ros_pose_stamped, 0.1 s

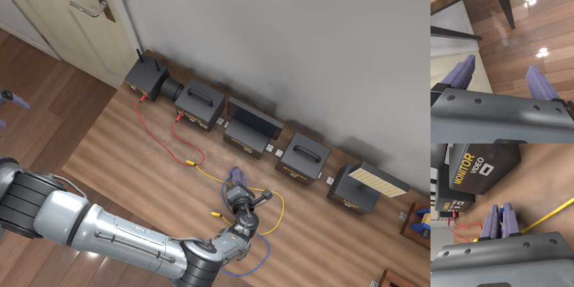R 345 -577 909, 77 37 -52, -12 -72 -68, 11. L 253 206 983, 4 -33 -94, -79 57 -23, 94. Base. Camera 90 -600 2110, 26 11 -96, 36 -93 -1
right_pose: {position: {x: 0.3449, y: -0.5771, z: 0.9091}, orientation: {x: -0.845, y: 0.208, z: -0.382, w: 0.310}}
right_gripper: {position: 0.0111}
left_pose: {position: {x: 0.2527, y: 0.2060, z: 0.9829}, orientation: {x: 0.436, y: -0.884, z: 0.157, w: 0.055}}
left_gripper: {position: 0.0940}
base: {forward: 0.0000, left: 0.0000, turn_left: 0.000}

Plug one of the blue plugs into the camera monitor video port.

right_pose: {position: {x: 0.3448, y: -0.5812, z: 0.9041}, orientation: {x: -0.816, y: 0.231, z: -0.376, w: 0.374}}
right_gripper: {position: 0.0085}
left_pose: {position: {x: 0.2526, y: 0.2062, z: 0.9829}, orientation: {x: 0.436, y: -0.884, z: 0.157, w: 0.055}}
base: {forward: -0.0001, left: 0.0000, turn_left: 0.000}
